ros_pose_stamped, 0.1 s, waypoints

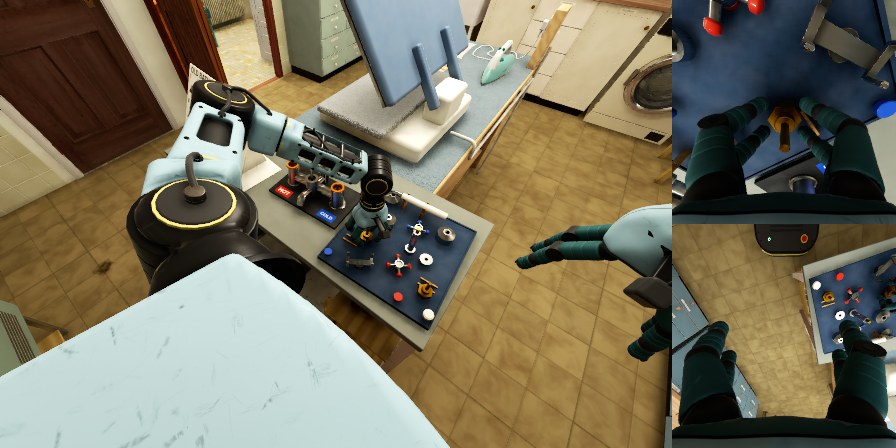R 411 -18 332, 0 0 -100, 0 100 0, 112, tips 19 -66 131, 19 66 131, -19 66 131, -19 -66 131. L 403 338 34, 0 -1 -100, -95 31 0, 31, tips 19 23 131, 19 -23 131, -19 -24 131, -19 24 131. Base. Head 54 53. Camera 97 61 634, 35 48 -80, 81 -59 0
right_pose: {position: {x: 0.4111, y: -0.0184, z: 0.3319}, orientation: {x: 0.000, y: -1.000, z: 0.001, w: 0.001}}
right_gripper: {position: 0.1117}
right_thumb: {thumb_x: 0.0186, thumb_y: -0.0658, thumb_z: 0.1312}
right_index: {index_x: 0.0186, index_y: 0.0657, index_z: 0.1312}
right_middle: {middle_x: -0.0186, middle_y: 0.0657, middle_z: 0.1312}
right_ring: {ring_x: -0.0186, ring_y: -0.0657, ring_z: 0.1312}
left_pose: {position: {x: 0.4029, y: 0.3384, z: 0.0336}, orientation: {x: 0.587, y: -0.809, z: 0.002, w: 0.002}}
left_gripper: {position: 0.0307}
left_thumb: {thumb_x: 0.0186, thumb_y: 0.0235, thumb_z: 0.1311}
left_index: {index_x: 0.0186, index_y: -0.0235, index_z: 0.1310}
left_middle: {middle_x: -0.0186, middle_y: -0.0240, middle_z: 0.1312}
left_ring: {ring_x: -0.0186, ring_y: 0.0239, ring_z: 0.1310}
base: {forward: 0.0000, left: 0.0000, turn_left: 0.000}
head: {pan: 0.942, tilt: 0.933}

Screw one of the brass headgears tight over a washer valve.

right_pose: {position: {x: 0.4109, y: -0.0185, z: 0.3320}, orientation: {x: 0.000, y: -1.000, z: 0.001, w: 0.000}}
left_pose: {position: {x: 0.4027, y: 0.3384, z: 0.0344}, orientation: {x: 0.589, y: -0.808, z: -0.002, w: 0.001}}
left_gripper: {position: 0.0074}
left_thumb: {thumb_x: 0.0186, thumb_y: 0.0115, thumb_z: 0.1311}
left_index: {index_x: 0.0186, index_y: -0.0115, index_z: 0.1310}
left_middle: {middle_x: -0.0186, middle_y: -0.0120, middle_z: 0.1312}
left_ring: {ring_x: -0.0186, ring_y: 0.0120, ring_z: 0.1310}
base: {forward: 0.0000, left: -0.0001, turn_left: -0.001}
head: {pan: 0.930, tilt: 0.933}
